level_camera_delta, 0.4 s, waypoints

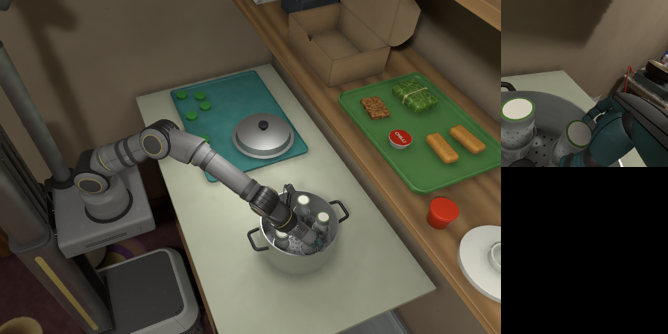R 164 1020 601, 26 92 28, 73 1 -68, 34, tips 12 7 105, 12 71 105, 6 36 58. Base. Camera 1952, 0 76 65, 100 1 0

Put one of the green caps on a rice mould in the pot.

R492473511500500500505t500497500i500504500m499501503 B500500500
